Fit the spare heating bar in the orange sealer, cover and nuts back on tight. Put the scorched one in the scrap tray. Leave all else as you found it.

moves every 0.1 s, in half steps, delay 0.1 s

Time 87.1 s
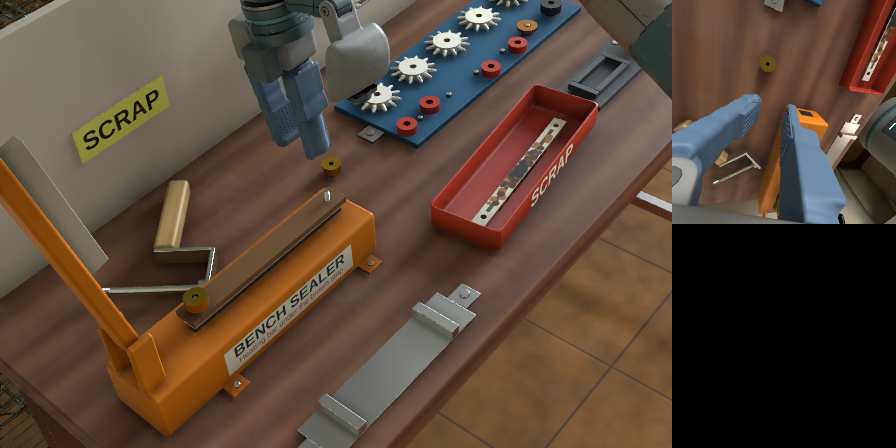C544 R484666450514598486574480436030e534570393

R527558554502498502500
R517542531
R507524511502498500500
R502510498
R502506496
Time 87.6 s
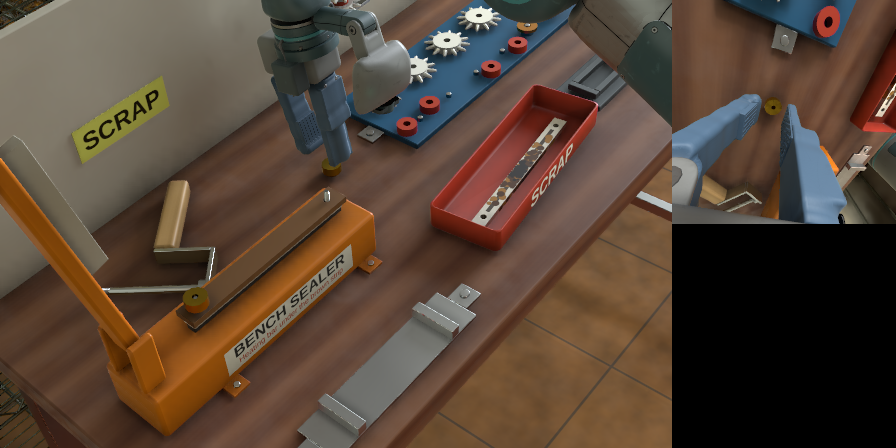C544 R487676458514598487575481437030e534578398

hold
hold
hold
R506508497500502500500
R508518497500504500500
R506522497
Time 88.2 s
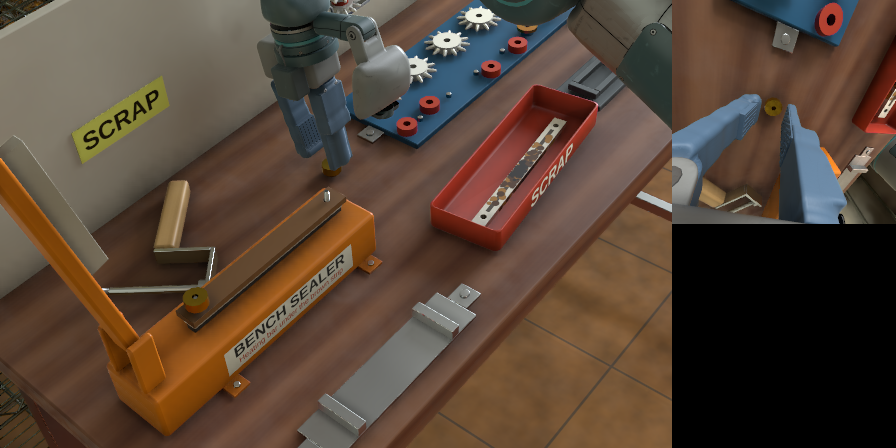C544 R487678458514598487574481436030e534579398

R502518500
R500512500
R502506500
R502502500
hold
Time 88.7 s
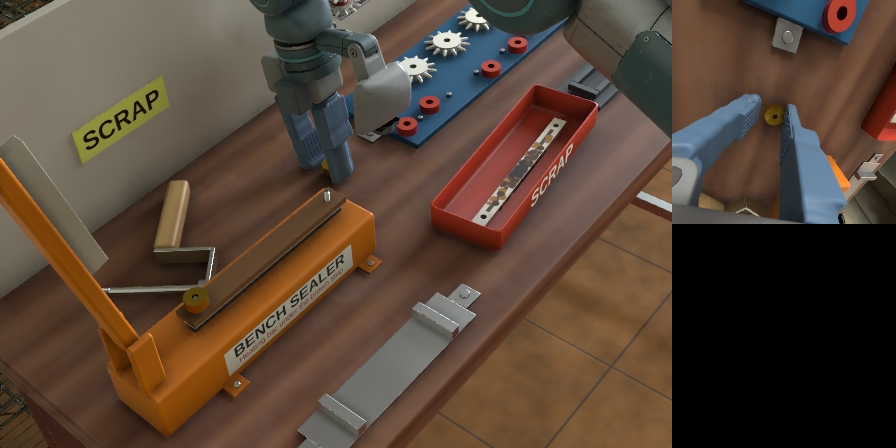C544 R487682458514598487574481435030e534581399

hold
R504500498500500500488
hold
hold
hold
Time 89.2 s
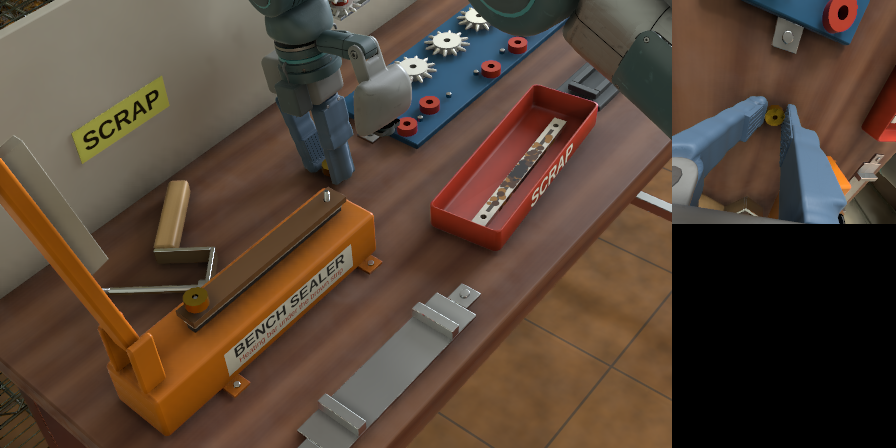C544 R487683458514598487574481435022e534581399

R502490498
R502480498500500500493
R503458486502500500504
R504432459
R504412435
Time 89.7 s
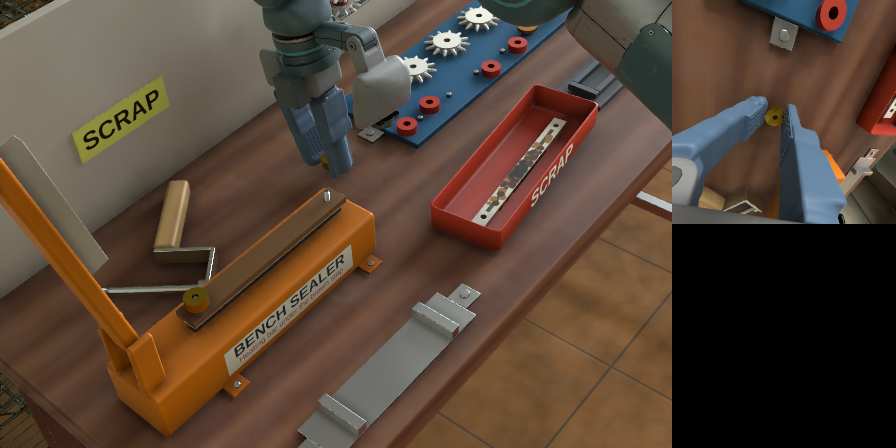C544 R487678456514598488574481435022e534578398

R505408425
R505418421
R504428415
R506448409498498500500
R506476407
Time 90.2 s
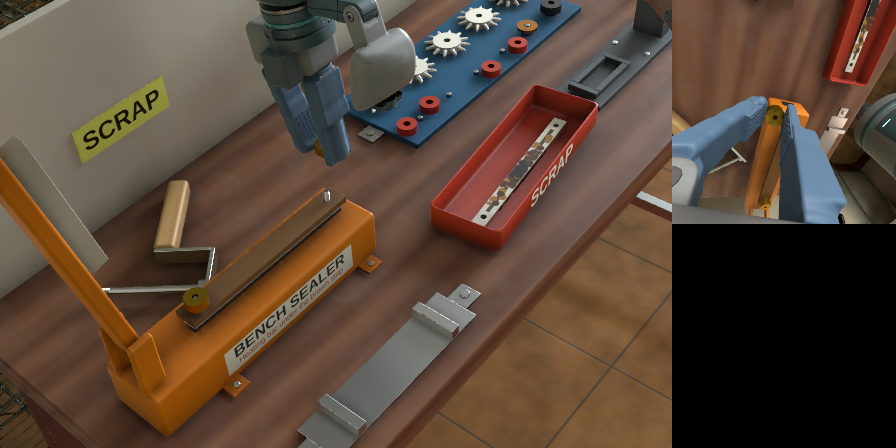C544 R488658437514598489574482435022e539556384

R506500427
R503510462
R503508490
hold
hold
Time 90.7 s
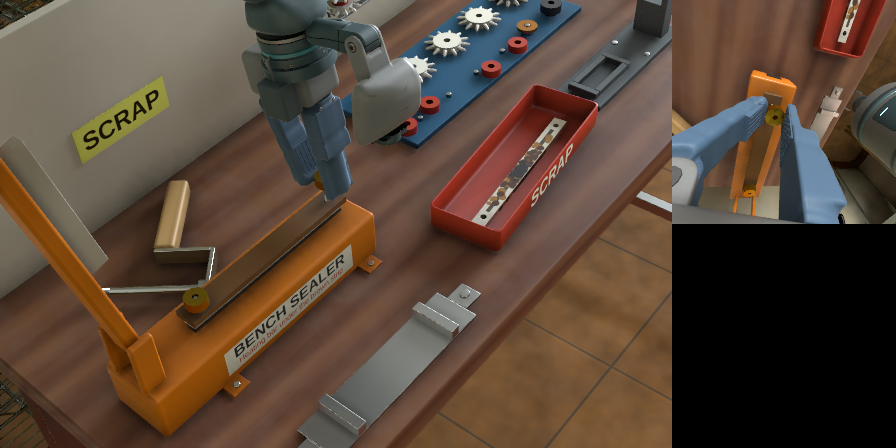C544 R488659425514598488574481436022e540549376

R504496500500500500500
hold
hold
R502498498
R500500498
R500504498
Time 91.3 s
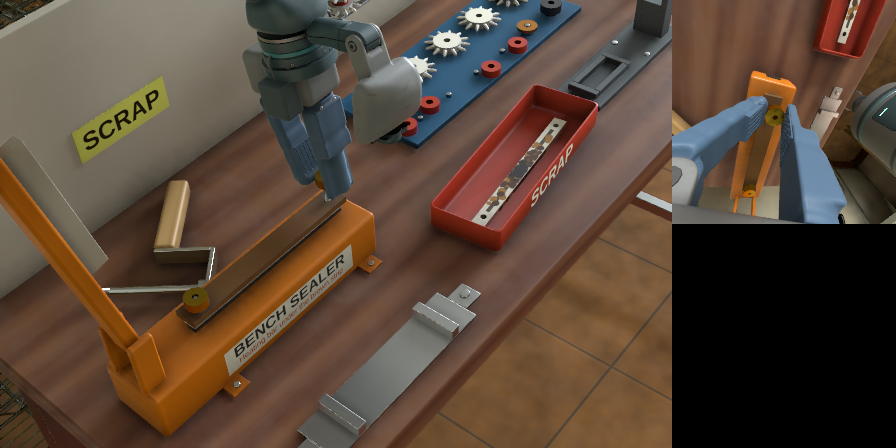C544 R488658425514598488574481436022e540549376

R502504500
R504506500
R504506500
R502508498
R502508500
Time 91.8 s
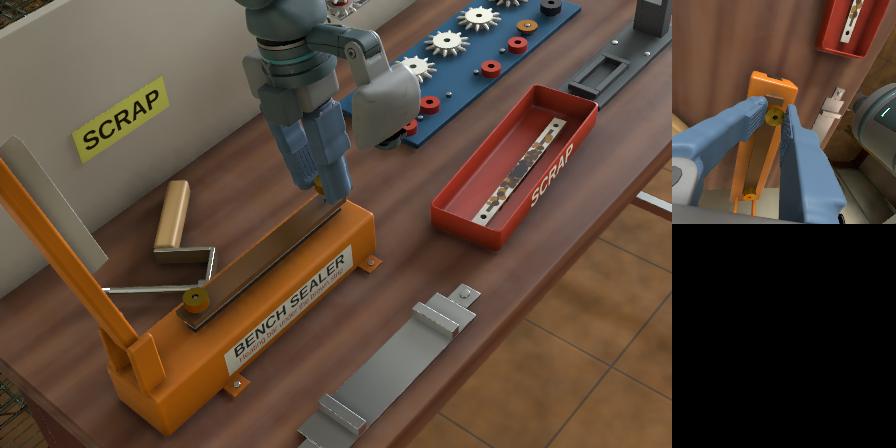C544 R488660425514598488574481436022e539550377

R502510500
hold
hold
hold
R504496500500500500510
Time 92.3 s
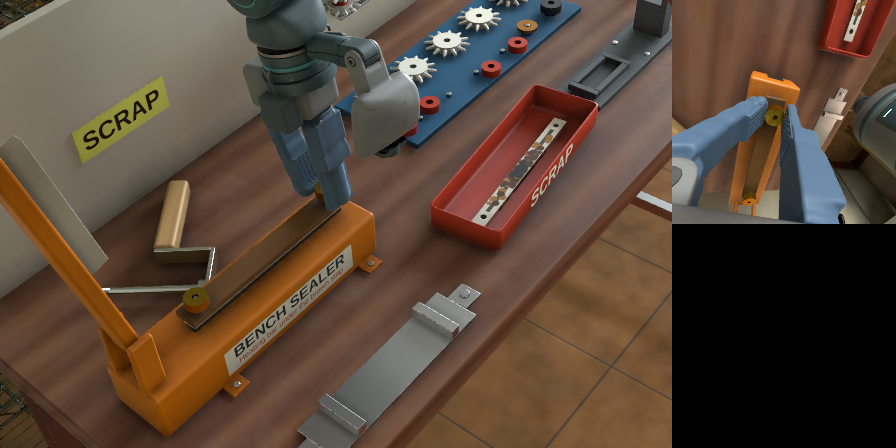C544 R488662425514598488574481436022e539551377

R504496500500500500504
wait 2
R502496500
R500494502
R496494498
R483494485
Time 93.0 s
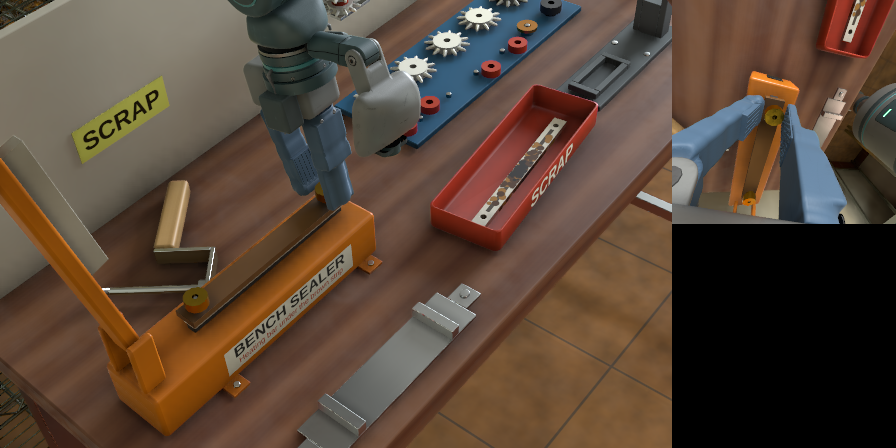C544 R488662425515598487574481436026e539551377

R473496472
R481496470
R503496484
R538496521
R557496553
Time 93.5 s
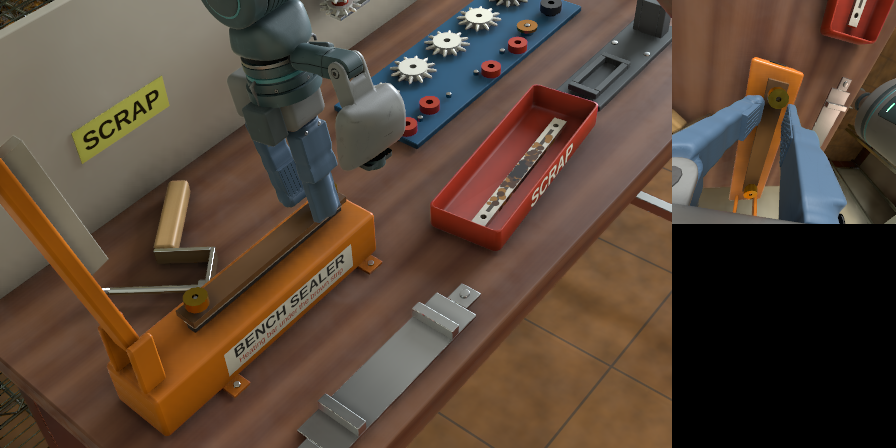C544 R486662420515598488574481436026e539549375

R543498552
R508500523
R466500477
R447498443
R461498445
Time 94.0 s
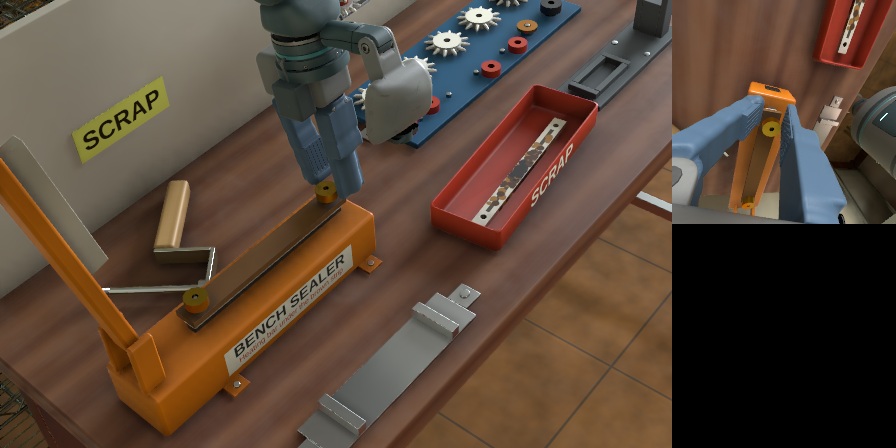C544 R490662427515598487574480436026e539551378

R496498472
R538498521
R559496555
R543498552
R508498523
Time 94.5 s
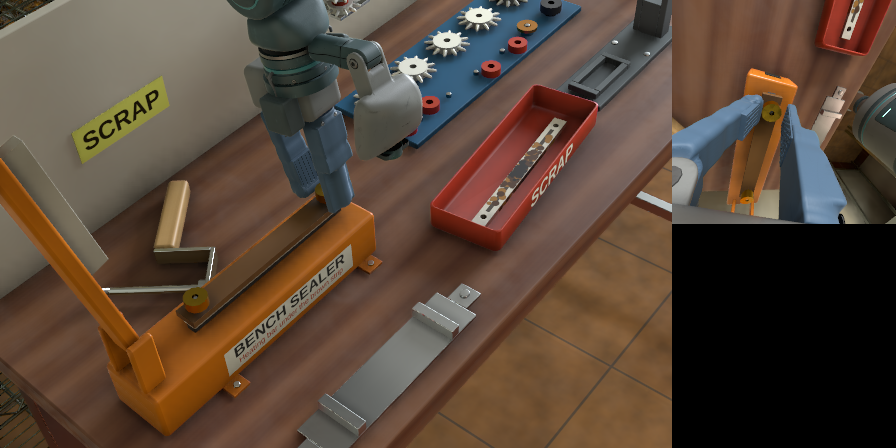C544 R492662427514598488574481436026e541550379

R466498477
R447498445
R461498445
R494498472
R538498521
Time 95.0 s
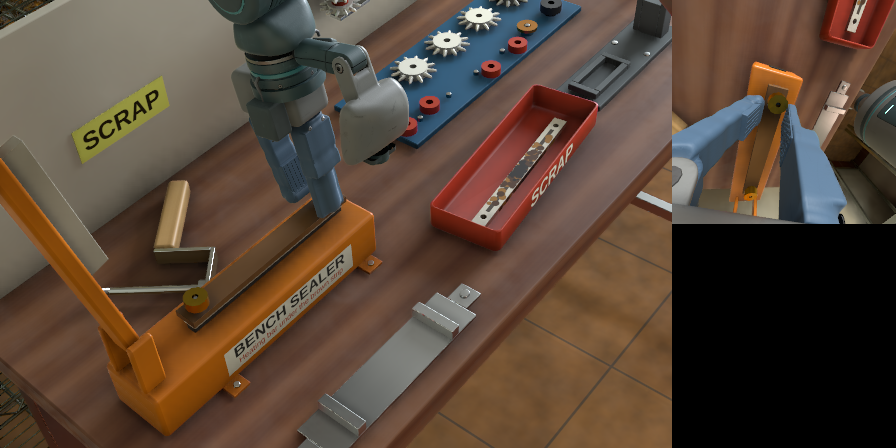C544 R485662420515598488574481436026e537550375

R559496555
R543498552
R508500523
R466498477
R447498443
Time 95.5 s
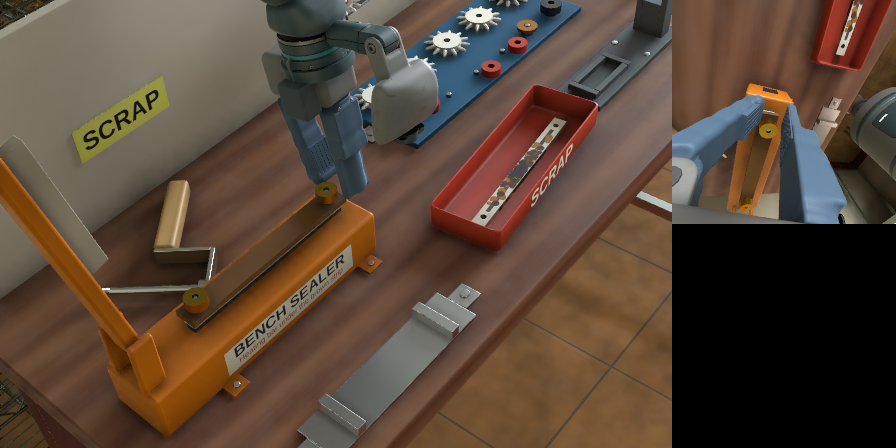C544 R492662429514598487574481436026e540551379

R459496445
R494498472
R538498521
R559496555
R543498552
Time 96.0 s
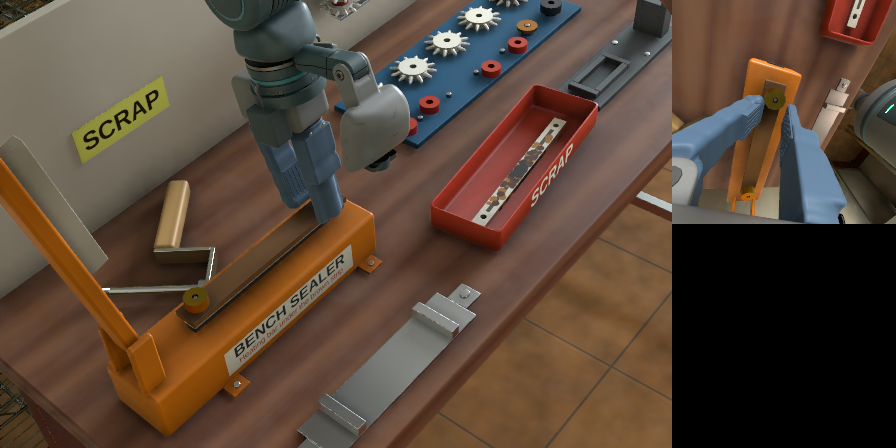C544 R488662423514598488574481436028e540550377

R510500525
R468500477
R447498445
R457498442
R489498467
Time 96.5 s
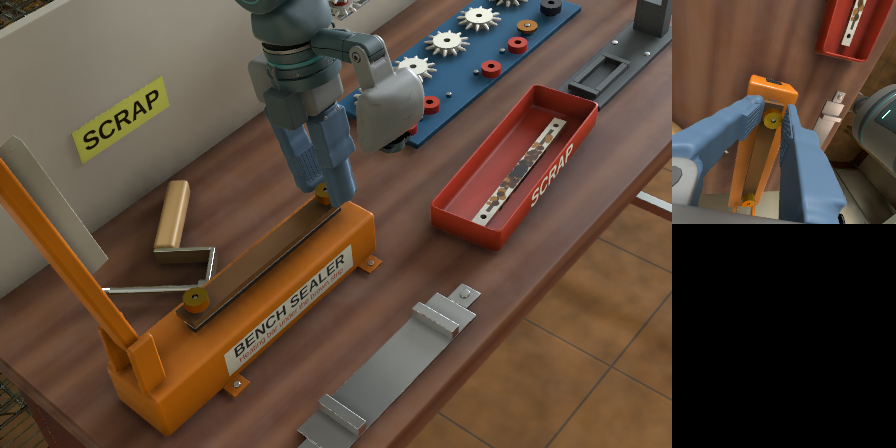C544 R486662422515598488574481436026e537551375

R522498502
R534496525
R525500528
R510504517
R499504506
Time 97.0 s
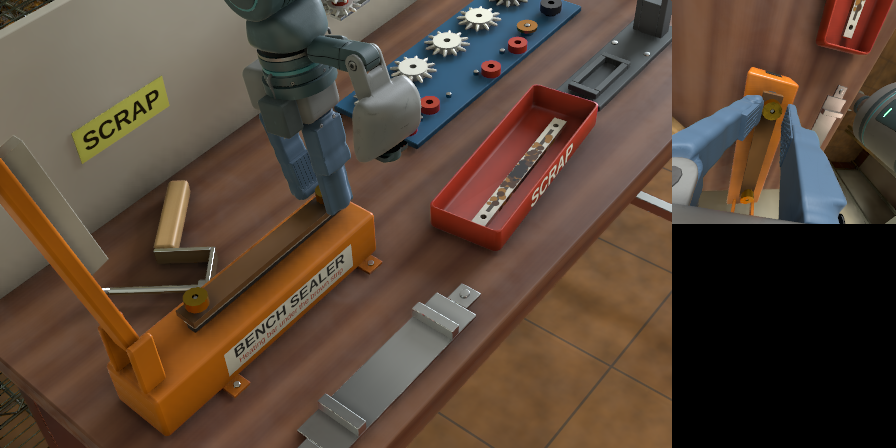C544 R488662424514598488575481436026e539550377

hold
hold
R502496500500500500485
hold
hold
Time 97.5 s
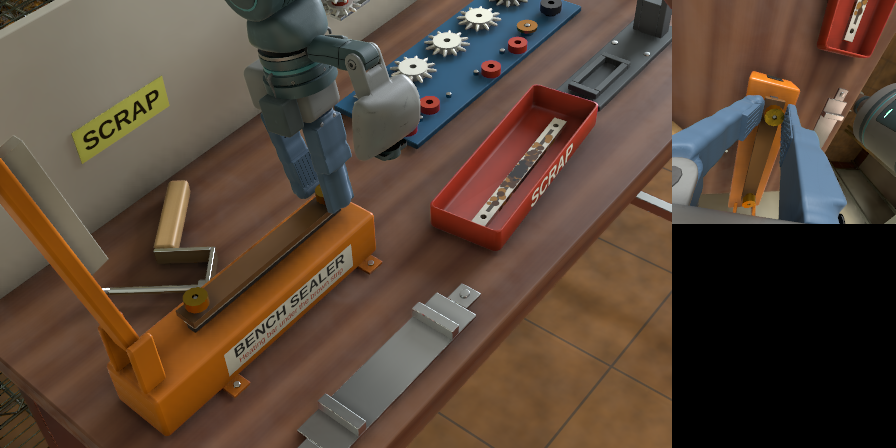C544 R488663425515598487574480436026e538551377

hold
hold
hold
R502496498500502502500
R502496498500516502500
R500496496502532502500
